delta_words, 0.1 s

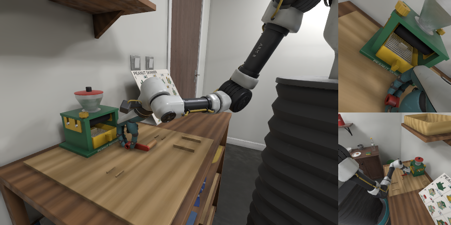R -138 275 509, -1 100 0, -85 -1 52, 18, tips 15 29 124, 24 61 126, 6 64 125, -10 40 65, -21 39 58. Base. Camera 303, 1 29 96, 100 -2 0

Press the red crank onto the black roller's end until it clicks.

R away 1 close 16t502521493i498491497m500491496r500500497l500500498 B500500500
